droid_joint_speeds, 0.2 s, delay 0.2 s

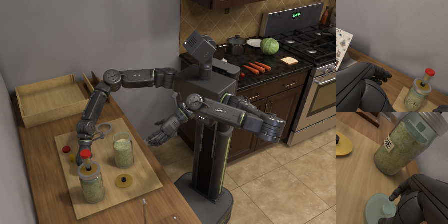R joints 99 41 -122 72 120 -32 -23, 647 -231 941, 1 0 -100, 78 62 0, 21, tips 13 16 105, 13 62 105, 5 36 62, -8 33 56, -18 33 50. L joints 122 51 -95 126 68 -62 131, 501 64 1243, 30 -73 -61, -90 -42 6, 81, tips 13 10 103, 18 -89 104, 3 -89 105, -11 -90 102, -24 -88 86. Torso joints 737. Camera 1142 681 2004, -61 -52 -60, -65 76 1

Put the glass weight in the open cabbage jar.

[0.00, 0.00, 0.00, 0.00, 0.00, 0.00, 0.00, 0.85, 0.000, 0.044, 0.000, 0.000, -0.038, 0.000, 0.000, 0.000, 0.000, 0.000, 0.000, 0.000, 0.000, 0.000, 0.000, 0.00, 0.00, 0.00, 0.00, 0.00, 0.00, 0.00, 0.00, 0.000, 0.000, 0.000, 0.000, 0.000, 0.000, 0.000, 0.000, 0.000, 0.000, 0.000, 0.000, 0.000, 0.000, 0.000, 0.000]
